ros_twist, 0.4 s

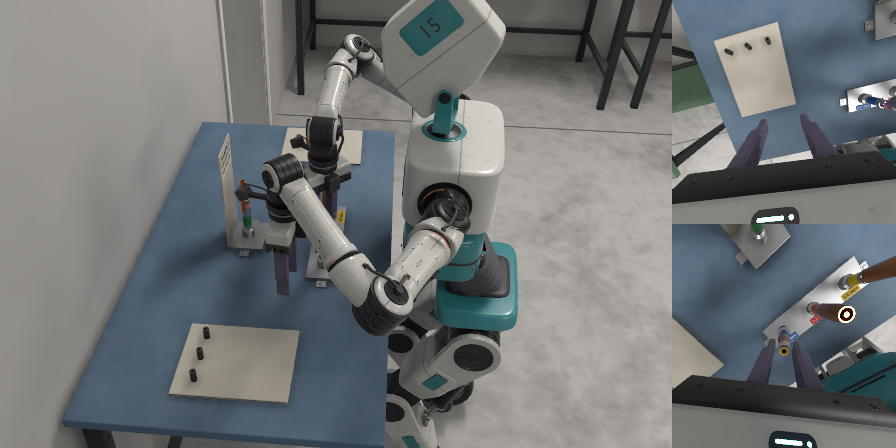R 328 105 985, 0 0 -100, -67 -74 0, 32. L 352 368 1047, 0 0 -100, 0 -100 0, 61. Base. Camera 78 1370 2008, 13 -77 -62, -98 -18 1

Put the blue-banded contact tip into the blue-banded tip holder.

right_twist: {linear: {x: 0.001, y: -0.008, z: 0.060}, angular: {x: 0.00, y: 0.00, z: 0.02}}
right_gripper: {position: 0.032}
left_twist: {linear: {x: 0.000, y: 0.000, z: 0.000}, angular: {x: 0.00, y: 0.00, z: 0.00}}
left_gripper: {position: 0.061}
cmd_vel: {linear: {x: 0.000, y: 0.000}, angular: {z: 0.000}}
